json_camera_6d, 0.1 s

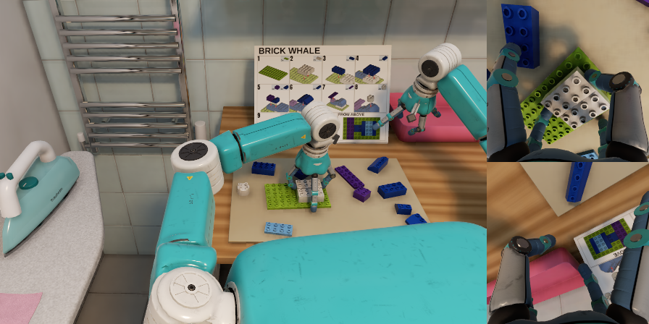R 443 -106 1060, -1 57 82, -25 -80 55, 46, tips 0 -29 124, 96 0 109, 0 30 123, -93 0 112. L 170 60 1009, 1 70 71, 100 -3 2, 59, tips 0 36 123, 76 0 122, 0 -37 123, -76 0 121. Base. Camera 667, -1 -82 -58
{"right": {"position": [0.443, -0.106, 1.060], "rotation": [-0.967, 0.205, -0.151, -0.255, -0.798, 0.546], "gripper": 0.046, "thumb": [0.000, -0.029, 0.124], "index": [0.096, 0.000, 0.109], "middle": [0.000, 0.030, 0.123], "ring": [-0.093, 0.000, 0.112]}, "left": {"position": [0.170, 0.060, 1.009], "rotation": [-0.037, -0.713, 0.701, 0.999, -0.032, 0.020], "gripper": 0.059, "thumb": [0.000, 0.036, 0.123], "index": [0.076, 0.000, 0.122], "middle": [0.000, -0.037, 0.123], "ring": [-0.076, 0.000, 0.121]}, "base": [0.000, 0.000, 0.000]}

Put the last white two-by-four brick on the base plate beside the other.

{"right": {"position": [0.443, -0.106, 1.060], "rotation": [-0.967, 0.205, -0.151, -0.255, -0.798, 0.546], "gripper": 0.046, "thumb": [0.000, -0.030, 0.124], "index": [0.097, 0.000, 0.108], "middle": [0.000, 0.030, 0.123], "ring": [-0.096, 0.000, 0.108]}, "left": {"position": [0.170, 0.061, 1.011], "rotation": [-0.037, -0.712, 0.701, 0.999, -0.032, 0.021], "gripper": 0.062, "thumb": [0.000, 0.039, 0.123], "index": [0.075, 0.000, 0.122], "middle": [0.000, -0.039, 0.123], "ring": [-0.077, 0.000, 0.121]}, "base": [0.000, 0.000, 0.000]}
